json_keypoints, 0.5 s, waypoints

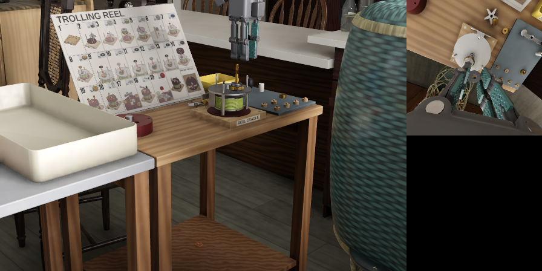R 557 -113 181, 0 -1 -100, 4 -100 1, 24. Camera -363 1101 473, 62 -71 -33, -75 -66 1
{"arm": {"points": [556.4, -112.0, 301.0, 556.1, -90.5, 180.9, 557.7, -134.9, 181.1]}}

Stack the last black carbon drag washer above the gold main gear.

{"arm": {"points": [562.3, -97.2, 295.6, 562.0, -77.1, 175.6, 563.7, -117.6, 175.7]}}
